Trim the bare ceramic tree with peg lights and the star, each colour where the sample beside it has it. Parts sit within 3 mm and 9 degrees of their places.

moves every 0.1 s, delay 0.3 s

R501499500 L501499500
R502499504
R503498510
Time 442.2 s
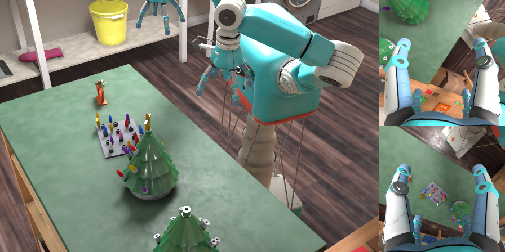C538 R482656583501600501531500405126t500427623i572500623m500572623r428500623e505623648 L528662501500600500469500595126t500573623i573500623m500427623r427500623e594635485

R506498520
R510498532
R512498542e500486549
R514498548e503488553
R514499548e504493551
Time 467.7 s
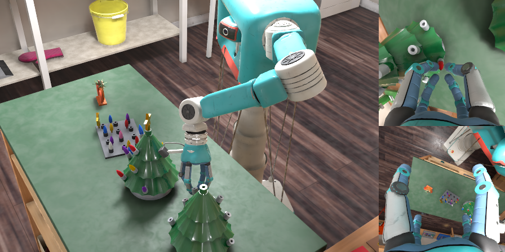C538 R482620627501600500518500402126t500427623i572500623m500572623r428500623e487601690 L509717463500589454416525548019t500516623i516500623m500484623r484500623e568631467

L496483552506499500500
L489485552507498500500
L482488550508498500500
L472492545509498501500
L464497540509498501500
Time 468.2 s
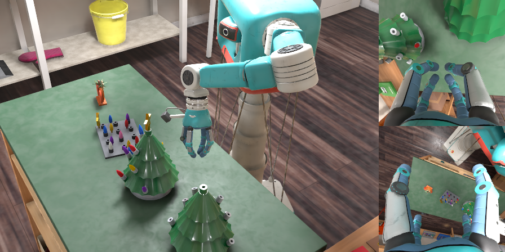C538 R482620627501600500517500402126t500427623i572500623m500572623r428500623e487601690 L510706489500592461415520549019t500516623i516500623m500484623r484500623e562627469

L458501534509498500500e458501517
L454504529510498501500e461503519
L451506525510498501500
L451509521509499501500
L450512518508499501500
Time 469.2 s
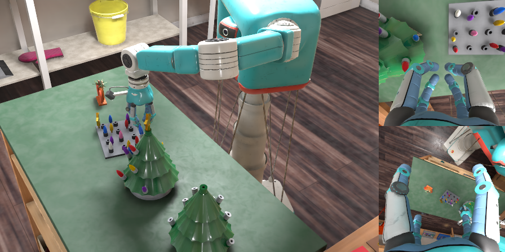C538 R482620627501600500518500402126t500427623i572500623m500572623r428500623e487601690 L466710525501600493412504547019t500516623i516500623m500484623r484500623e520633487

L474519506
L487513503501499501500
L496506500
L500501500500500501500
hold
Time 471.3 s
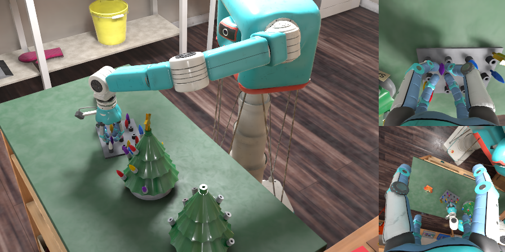C538 R482620627501600500518500402126t500427623i572500623m500572623r428500623e487601690 L442731532501600500411500545017t500515623i515500623m500485623r485500623e505652504

Lt500497500i499500500m500502500r502500500
Lt500496497i493500496m500507496r507500496
Lt500492494i487500492m500513491r513500491
L501498500t500489492i483500489m500518488r518500488
L501489500t500490494m500517490r517500490
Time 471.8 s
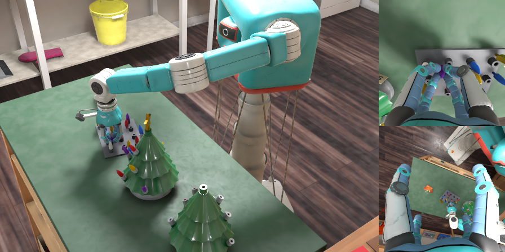C538 R482620627501600500518500402126t500427623i572500623m500572623r428500623e487601690 L442732532500600500411500545009t500511624i512500624m500489625r489500625e505653504

L501479499i485500491m500516491r516500491
L502471492499497499500e503481495
L504467484498494497500
L504463474497491496500
L506461466496490496500
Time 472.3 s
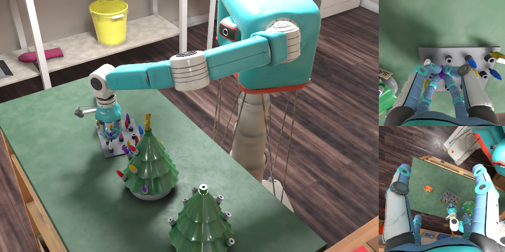C538 R482620627501600500518500402126t500427623i572500623m500572623r428500623e487601690 L442727531500600500410500544007t500510622i510500622m500490623r490500623e505651503

L507462461496490496500
L508464460496490495500
L508467458496489495500
L509470456496489495500
L511473454495490496500
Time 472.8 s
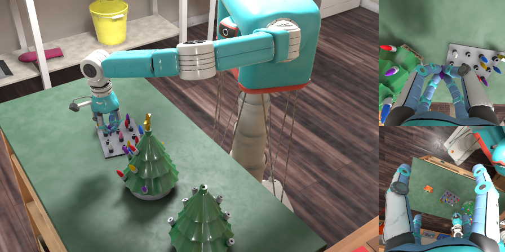C538 R482620627501600500518500402126t500427623i572500623m500572623r428500623e487601690 L445708514508599494405509528007t500510622i510500622m500490623r490500623e509640498

L514477454495490496500
L517481453496490495500
L519485452496490495500
L522490453496490496500
L525494453495490496500
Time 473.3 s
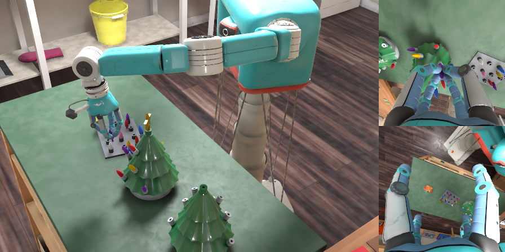C538 R482620627501600500518500402126t500427623i572500623m500572623r428500623e487601690 L451694489518598489402519508007t500510622i510500622m500490623r490500623e513634494

L527500454495490495500
L528506456496489495500
L530514460496489495500
L531521464495490496500
L532528470495490496500
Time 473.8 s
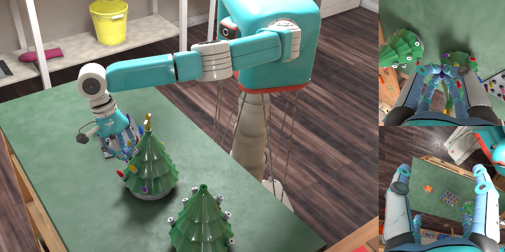C538 R482620627501600500518500402126t500427623i572500623m500572623r428500623e487601690 L464691463529595486405528487007t500510622i510500622m500490623r490500623e518635489

L532534476496490496500
L528536483496491496500
L524533488497492496500e506514494
L517525493498494497500e502511498
L510515497498496499500
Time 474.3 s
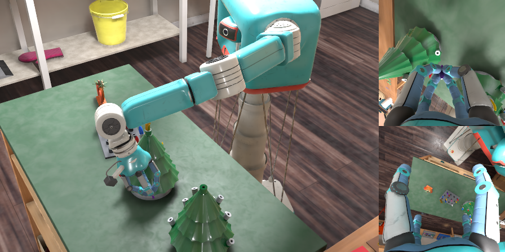C538 R482620627501600500518500402126t500427623i572500623m500572623r428500623e487601690 L481706446540591486412533466007t500510622i510500622m500490623r490500623e525642481

L505506499
hold
hold
hold
hold
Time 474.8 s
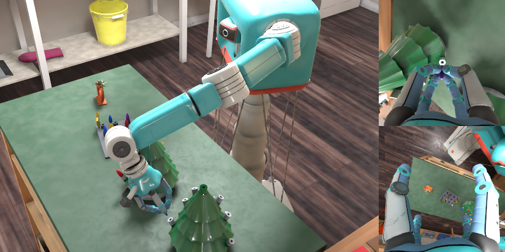C538 R482620627501600500518500402126t500427623i572500623m500572623r428500623e487601690 L487716443544589486416535458007t500510622i510500622m500490623r490500623e527647479

hold
L501499501
L501499502
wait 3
L501501499500499499500
L502504499500499498500
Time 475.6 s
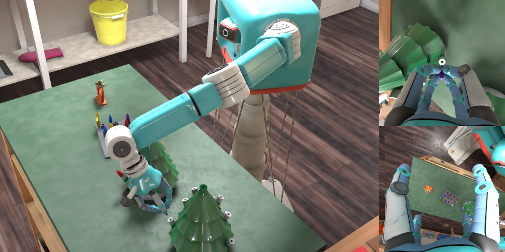C538 R482620627501600500518500402126t500427623i572500623m500572623r428500623e487601690 L487717443544589486416535458007t500510622i510500622m500490623r490500623e527646479

L503506499501500498500
L505506499
L505506499
L505506499
L504505499
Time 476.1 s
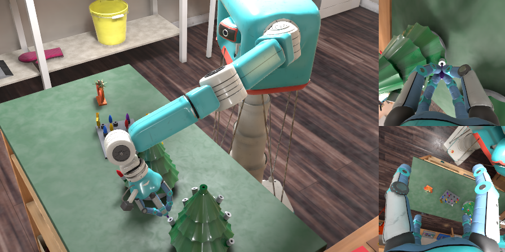C538 R482620627501600500518500402126t500427623i572500623m500572623r428500623e487601690 L488719443546588487417537458007t500510622i510500622m500490623r490500623e526649480

L503504499
L503503499
Lt500493496i489500494m500512493r512500493
Lt500498499i496500498m500504498r504500498
Lt500501500i501500500m500499500r499500500
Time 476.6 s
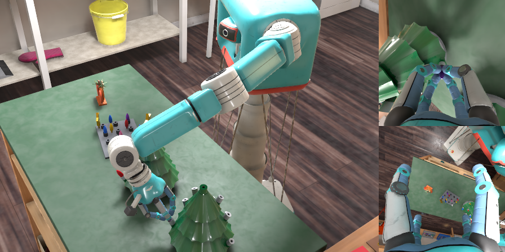C538 R482620627501600500518500402126t500427623i572500623m500572623r428500623e487601690 L490722442546588487417538458007t500510622i510500622m500490623r490500623e527650479

Lt500502500i502500500m500498500r498500500
L500497500t500503500i503500500m500497500r497500500
L497491501t500503500i503500500m500497500r497500500
L493483504
L490473510i503500500m500497500r497500500
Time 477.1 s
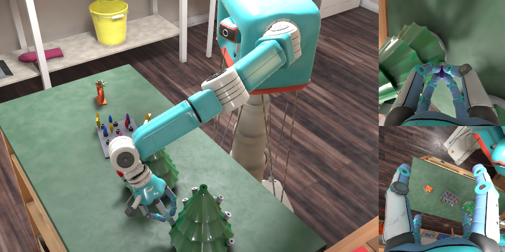C538 R482620627501600500518500402126t500427623i572500623m500572623r428500623e487601690 L490723442546588487417537458011t500512623i512500623m500488623r488500623e527650479

L487465516501501502500t500501500m500497500r497500500
L485459522501503503500t500501500
L483457527502503503500t500501500
L479460530502503503500
L476464532502504504500
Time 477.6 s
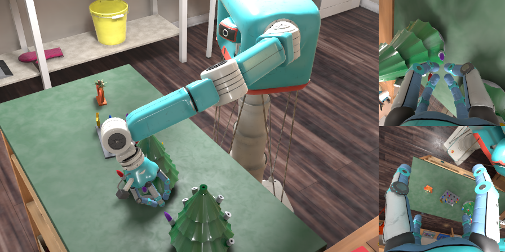C538 R482620627501600500518500402126t500427623i572500623m500572623r428500623e487601690 L484710447544589487416536459017t500515623i516500623m500484623r484500623e526645480

L472469534503505504500t500501501
L470474537503505505500
L468480539503505506500
L468485540504506506500
L469492542504506507500
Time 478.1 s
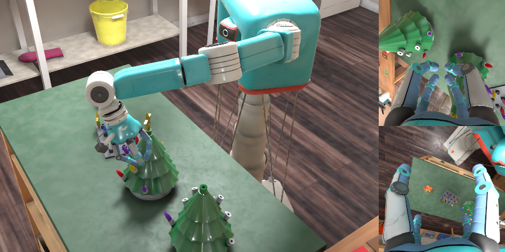C538 R482620627501600500518500402126t500427623i572500623m500572623r428500623e487601690 L471691465537592488411532467020t500516623i516500623m500483623r483500623e523634485

L471497544504506507500
L473502545504507507500e487497517
L475507546504507508500
L478513547504507508500
L481517546504507507500
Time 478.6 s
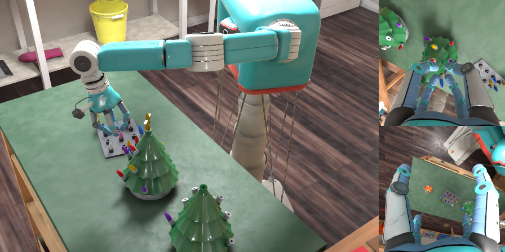C538 R482620627501600500518500402126t500427623i572500623m500572623r428500623e487601690 L453686488524597491405522480020t500517624i516500623m500483623r483500623e514632494

L484520545503506507500
L486523545503505506500
L488526545503505505500
L490528544503505505500
L492530542502504505500
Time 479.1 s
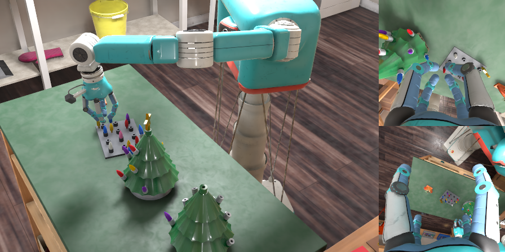C538 R482620627501600500517500402126t500427623i572500623m500572623r428500623e487601690 L442696513510599495401510493020t500517624i516500623m500483623r483500623e508634502

L493531541502503504500
L494532537502502503500
L495530531501502503500
L497524520
L499516510501501501500
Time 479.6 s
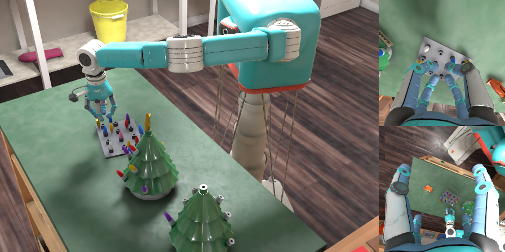C538 R482620627501600500518500402126t500427623i572500623m500572623r428500623e487601690 L436713537503600499400503501020t500517624i516500623m500483623r483500623e502642510

L500507503
hold
L501498500
hold
L501500499
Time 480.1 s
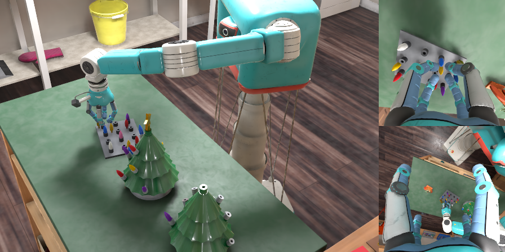C538 R482620627501600500518500402126t500427623i572500623m500572623r428500623e487601690 L435723545500600501400500503020t500517624i516500623m500483623r483500623e499649516

L502506499
L503513499499501501500
L502517500
L501517500500500500500t500495500i497500501m500504500r505500500
L501512500t500494500i496500501m500505500
L501507501t500494500i495500500m500505500r505500500
Lt500494500i494500500m500506500r506500500
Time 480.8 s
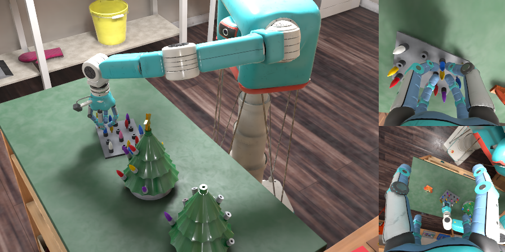C538 R482620627501600500518500402126t500427623i572500623m500572623r428500623e487601690 L435728544500600500400500504020t500517624i516500623m500483623r483500623e499652516

L501499500t500494500i494500500m500506500r506500500
Lt500499499i494500499m500501499r501500499
Lt500495497i494500497m500506497r506500497
Lt500491494i489500492m500513492r512500492
L501498500t500488493i486500490m500516490r516500490
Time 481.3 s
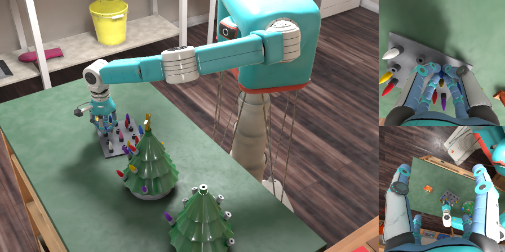C538 R482620627501600500518500402126t500427623i572500623m500572623r428500623e487601690 L435732545500600500400500503009t500510625i511500624m500488624r488500624e499654517

L501489500t500491495i489500493m500513493r513500493
L502479500
L508471496499500501500
L516467490
L524462484499500502500
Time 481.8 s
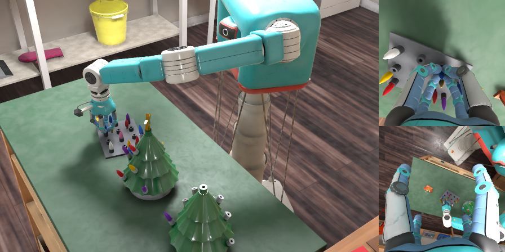C538 R482620627501600500518500402126t500427623i572500623m500572623r428500623e487601690 L435731544500600500400500503007t500509623i510500623m500489623r489500623e499653517

L530460480499500502500
L534461478498501502500e527465466
L535462478498501502500t500490495i488500493m500514492r514500492
L536464477498501502500t500489494i486500492m500516491r516500491
L537465476498501503500t500488493i484500491m500518490r517500490
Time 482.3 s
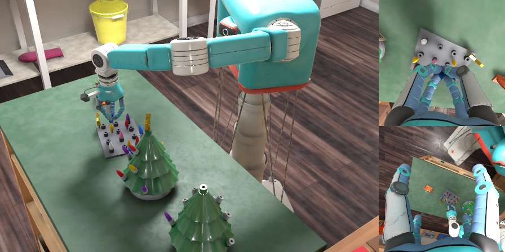C538 R482620627501600500518500402126t500427623i572500623m500572623r428500623e487601690 L445713538497600498400497503007t500509623i510500623m500489623r489500623e506639502

L537467474498501503500
L538469473497501503500
L539473471496501504500i485500491
L539476469496501505500
L539480466496501505500
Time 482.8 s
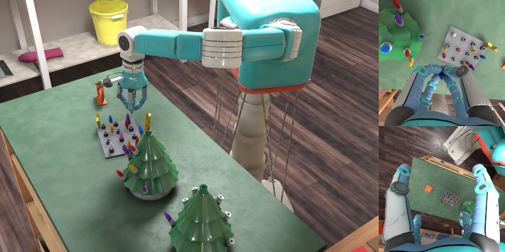C538 R482620627501600500518500402126t500427623i572500623m500572623r428500623e487601690 L464694524491599494401491506006t500509623i510500623m500489623r490500623e526624485

L538485464496501505500
L538490461496501504500
L537495459496501505500
L536500459496501505500
L535505459496501505500
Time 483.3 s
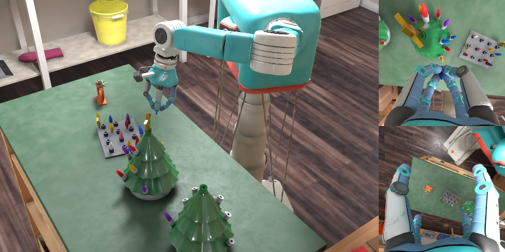C538 R482620627501600500518500402126t500427623i572500623m500572623r428500623e487601690 L484682506481597487402482508006t500509623i510500623m500489623r490500623e554621472

L534510459496501504500
L534514459497501504500
L533518461497501504500e551515510
L533522463497501504500
L532526466497501504500
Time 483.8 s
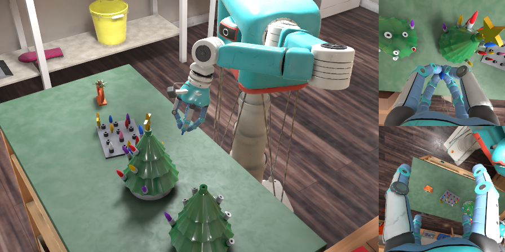C538 R482620627501600500518500402126t500427623i572500623m500572623r428500623e487601690 L503684483472594481404474512006t500509623i510500623m500489623r490500623e587627469

L533529467497500503500
L533531470498500502500e530505515
L532534473499500502500m499518489e524505513
L528535476498500502500m499518490e514497509
L523533480498501502500m499518490e499489503
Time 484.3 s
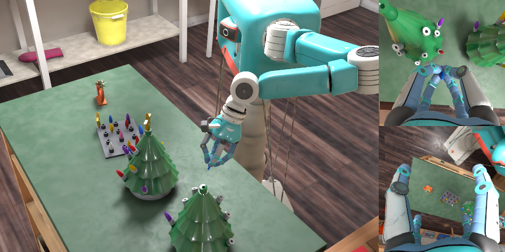C538 R482620627501600500518500402126t500427623i572500623m500572623r428500623e487601690 L521697463464590476407467515006t500509623i510500623m500489623r490500623e611633477

L514525487m499518490e492487498
L505516492m499518489
L501507496m499518489
Lm499518489
Lm499518490r517499490
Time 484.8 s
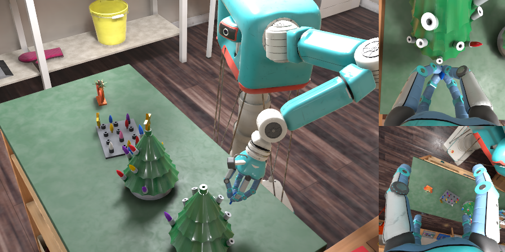C538 R482620627501600500518500402126t500427623i572500623m500572623r428500623e487601690 L534715451461589474408465517006t500509623i510500623m500489623r490500623e616630480

Lm498518490r517499490
Lm498518490r517499490
L500499500i485499492m498518489r517499490
L500499500i485499492m498518489r517499490
L499499500i485499492m498518489r517499490
Li485499491m498518489r517499490
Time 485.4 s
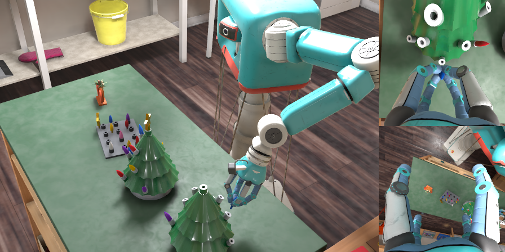C538 R482620627501600500518500402126t500427623i572500623m500572623r428500623e487601690 L534717450461589474408465517006t500509623i510500623m500489623r490500623e614630479

Li485499491m498518489r517499490
L501499500i485499491m498518489r517499490
Li485499491m498518489r517499490
L500500500i485499491m498518489r517499490
L499502499i485499491m498518489r517499490
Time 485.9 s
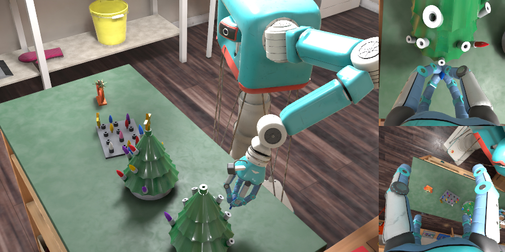C538 R482620627501600500518500402126t500427623i572500623m500572623r428500623e487601690 L534717450461589474408465517006t500509623i510500623m500489623r490500623e614630479

L498503498i485499491m498518489r517499490
L498505498i485499491m498518489r517499490
L498505498t499489494i485499491m498518489r517499490
L497505498t499489494i485499491m498518489r517499490
L497505498t499489494i485499491m498518489r517499490
L498505498i485499491m498518489r517499490
